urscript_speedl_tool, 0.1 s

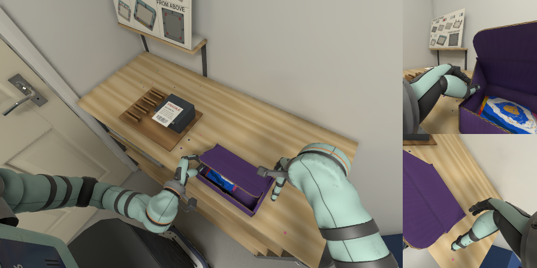R 169 504 160, -18 95 -27, 37 32 87, 76, tips 12 -5 105, 18 84 105, 3 84 105. L -27 568 252, 72 54 43, 27 36 -90, 0, tips 24 -39 102, 17 -48 106, 3 -38 102. Base. Camera 646, -5 84 54, 100 6 0

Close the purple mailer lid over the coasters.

speedl(in_tool([0.072, 0.088, -0.012, 0.50, -0.30, -0.45]), a=5) # right
rq_move(12) # right
set_thumb([0.000, 0.000, 0.000]) # right
set_index([0.000, 0.000, 0.000]) # right
set_middle([0.000, 0.000, 0.000]) # right
speedl(in_tool([0.000, 0.000, 0.000, 0.00, 0.00, 0.00]), a=5) # left
rq_move(255) # left
set_thumb([0.000, 0.000, 0.000]) # left
set_index([0.000, 0.000, 0.000]) # left
set_middle([0.000, 0.000, 0.000]) # left
set_base([0.000, 0.000, 0.00])
